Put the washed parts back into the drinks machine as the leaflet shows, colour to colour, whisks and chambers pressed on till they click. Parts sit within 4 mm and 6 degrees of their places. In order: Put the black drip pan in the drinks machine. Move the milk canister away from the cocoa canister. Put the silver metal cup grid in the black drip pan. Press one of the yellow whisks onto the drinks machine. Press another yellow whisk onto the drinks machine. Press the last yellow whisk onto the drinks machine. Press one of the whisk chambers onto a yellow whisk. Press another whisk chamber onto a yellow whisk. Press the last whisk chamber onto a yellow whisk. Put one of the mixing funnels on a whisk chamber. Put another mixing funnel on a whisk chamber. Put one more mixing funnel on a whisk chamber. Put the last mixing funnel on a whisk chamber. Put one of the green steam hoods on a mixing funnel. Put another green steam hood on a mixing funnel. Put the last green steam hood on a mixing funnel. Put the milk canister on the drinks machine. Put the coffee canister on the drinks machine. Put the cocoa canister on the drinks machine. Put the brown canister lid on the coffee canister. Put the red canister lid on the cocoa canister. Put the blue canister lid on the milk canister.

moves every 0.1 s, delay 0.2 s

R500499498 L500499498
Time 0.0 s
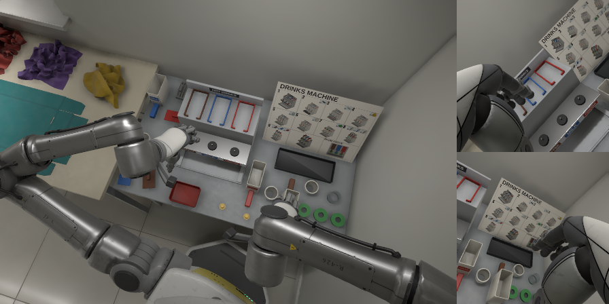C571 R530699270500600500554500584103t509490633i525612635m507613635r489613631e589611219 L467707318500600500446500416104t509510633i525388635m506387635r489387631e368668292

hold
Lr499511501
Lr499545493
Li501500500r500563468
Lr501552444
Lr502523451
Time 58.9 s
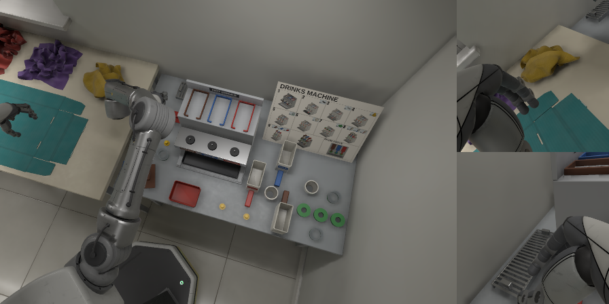C571 R429781417507571570600500490012t515531634i516570635m507547581r489543572e444693339 L309751362500600500460500408067t512491634i526408636m507407635r489456571e272713256

R523523534505509499500
R518521528504507500500
R514518522503506500500
R508516514
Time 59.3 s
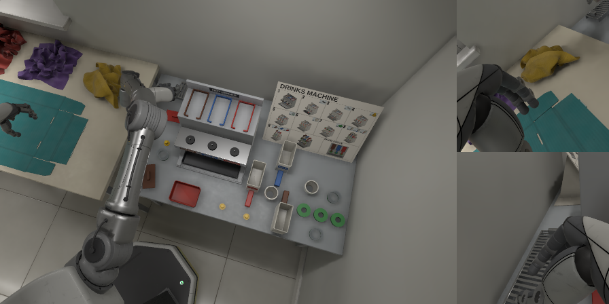C571 R440791432518566573597499476012t515531634i516570635m507547581r489543571e436707344 L309751362500600500460500408067t512491634i526408636m507407635r489456571e271713256

R503513507501502500500
R500507501i500501501
R499501499501500500500
hold
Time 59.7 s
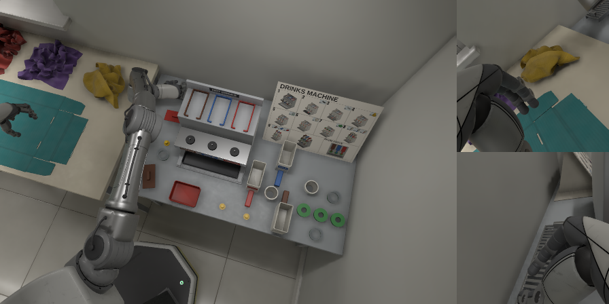C571 R444798438522565573596500471012t515531634i516570635m507547581r489543571e431715345 L309751362500600500460500408067t512491634i526408636m507407635r489456571e271713256

hold
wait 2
R499498498
R497497497
hold
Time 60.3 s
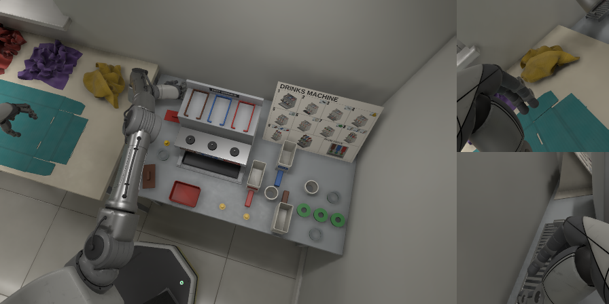C571 R444798438522564573596500471012t515530634i516571636m507547580r489543571e431715345 L309751362500600500460500408067t512491634i526408636m507407635r489456571e272713256

hold
hold
R499506498
R498513498
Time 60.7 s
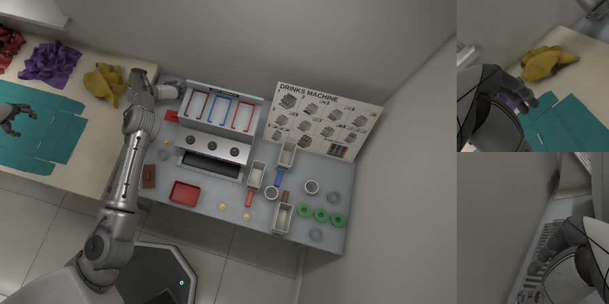C571 R443798438522564573596500471012t515530634i516571636m507547580r489543571e431715345 L309751362500600500460500408067t512491634i526408636m507407635r489456571e272713256

R498520498
R499522498
R499521498
R500515498
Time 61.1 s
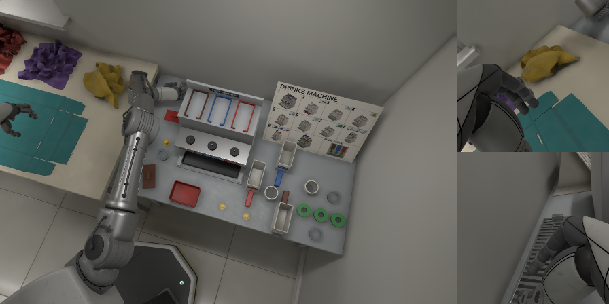C571 R442803438522564573596500471012t515530634i516571636m507547580r489543571e429719345 L309751362500600500460500408067t512491634i526408636m507407635r489456571e272713256

R500507498
hold
hold
Ri499500499
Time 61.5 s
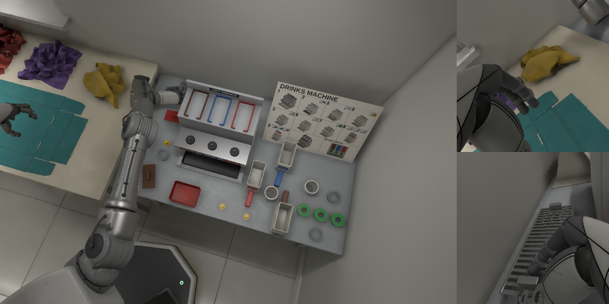C571 R442810438522564573596500471012t515530634i517570636m507547580r489543571e427726345 L309751362500600500460500408067t512491634i526408636m507407635r489456571e272713256

R500498498500501500500t500502500i500497500
Rt501505500i500494500
Rt501505500
Rt501505500i501494500
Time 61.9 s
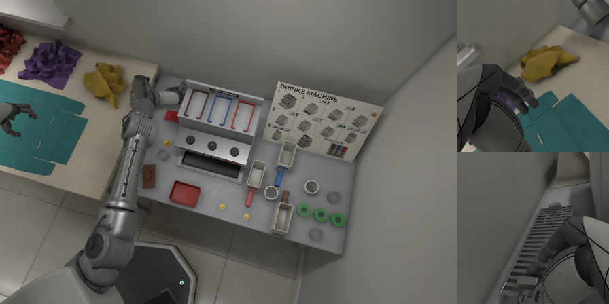C571 R442810437523564573596500470009t516532634i517568636m507547580r489543571e427726345 L309751362500600500460500408067t512491634i526408636m507407635r489456571e272713256

Rt501504500i501494500
Rt501504500i501494500
Rt500501500i500497499
Rt501513495i502486494m500500498r500500498
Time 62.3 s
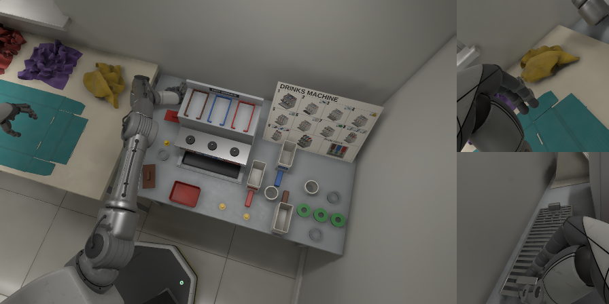C571 R442810437523564573596500470002t516537634i517563636m506547580r489543571e426726345 L309751362500600500460500408067t512491634i526408636m507407635r489456571e272713256

Rt503526489i505474487m500500496r500500497
Rt504535483i507467482r500500497
R500497498t504535484m500500497r500500497
R500490498t504535484m500500497r500500497
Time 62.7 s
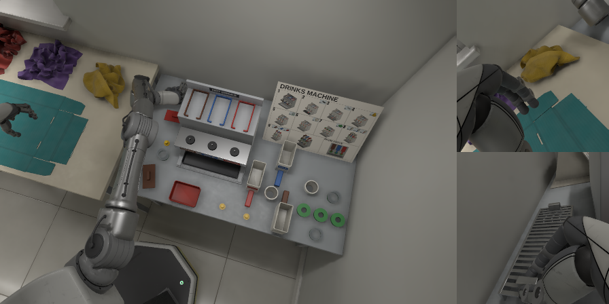C571 R442810438522564573596500471000t516537634i517560635m507547577r489543569e427726345 L309751362500600500460500408067t512491634i526408636m507407635r489456571e272713256

R500481498t504535484m500500497r500500497
R500471498t504535483m500500497r500500497
R500466498t504535483m500500497r500501497
R500465498t504535483m500500497r500501497
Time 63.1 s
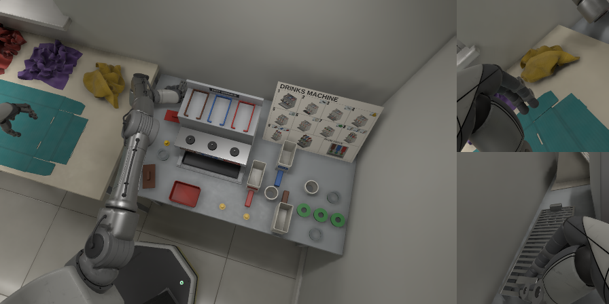C571 R442804438522564573596501471000t516537634i517560635m507548574r489543565e429720345 L309751363500600500460500408067t512491634i526408636m507407635r489456571e271713256

R500468498t504535484m500500497r500501497
R500475499t504535484m500500497r500501498
R500482499t504535483m500500497
R499490498t504535483m500501498r500502499
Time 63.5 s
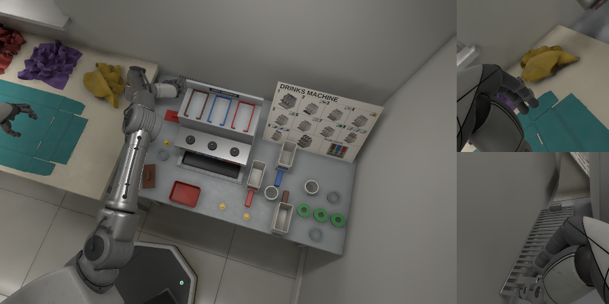C571 R442792437522564573596501471000t516538634i517560635m507548570r489545561e433711344 L309751362500600500460500408067t512491634i526408636m507407635r489456571e272713256

R500494498t504535483
Rt504535483
Rt504535483
Rt504535483
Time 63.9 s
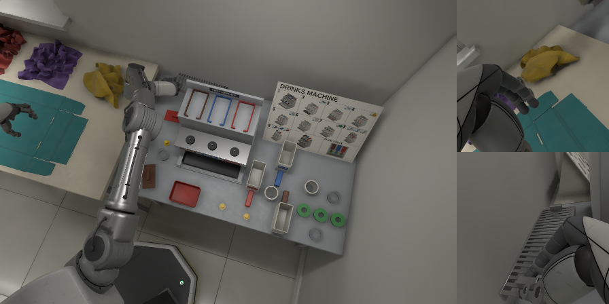C571 R442790438522564573596501470001t516538634i517560635m507549568r489547560e434709344 L309751362500600500460500408067t512491634i526408636m507407635r489456571e272713256

R499498498500500498500t504535483
R496494497t504535483
R491488495t504535483
R484479491500498500500t504535483
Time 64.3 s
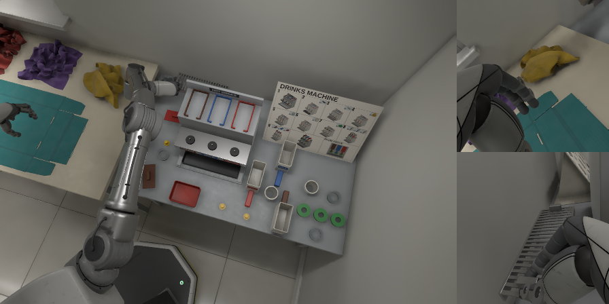C571 R442790437523564573596500471001t516538634i517560635m507549568r489547560e433709344 L309751362500600500460500408067t512491634i526408636m507407635r489456571e271713256

R477471487499496499500t504535483e497477498
R471464485499494498500t504535483
R467460483500491498500t504535483
R465458482500487498500t504535483
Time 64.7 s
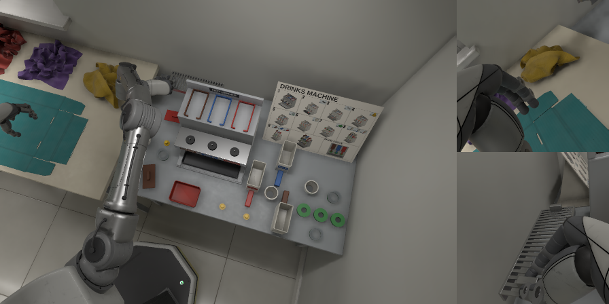C571 R434782434520565574597499474001t516538634i517560635m507549568r489547560e434703343 L309751362500600500460500408067t512491634i526408636m507407635r489456571e271713256

R465458481499485498500t504535483
R466458480499484497500t504535483
R466459479500484497500t504535483
R466459477500484497500t504535483
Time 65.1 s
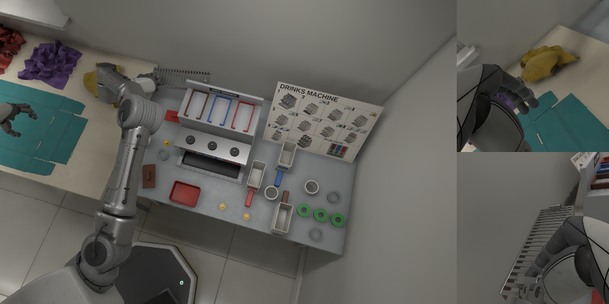C571 R418763426505565576600497496001t516538634i517560635m507549568r489547560e439686339 L309751362500600500460500408067t512491634i526408636m507407635r489456571e272713256

R465461475500486498500t504535483
R468464469500489498500t504535483i507468483e503479491
R472469463501492497500t504535483e500481492
R477476455501496497500t504535483e497485494
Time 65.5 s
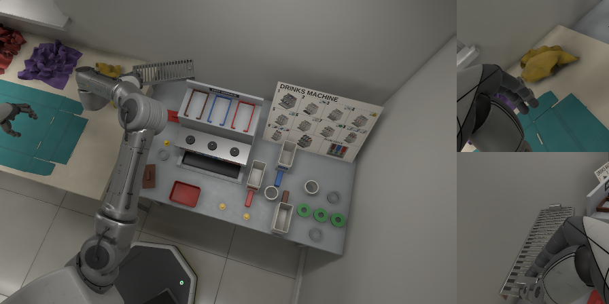C571 R405749418493565576599495514001t516538634i517560635m507549568r489547560e444678335 L309751362500600500460500408067t512491634i526408636m507407635r489456571e272713256

R484484449500501497500t504535483e494489497
R490489445500505497500t504535483e490490499
R494492443501509497500t504535483e484491501
R498494442500513497500t504535483e479494503
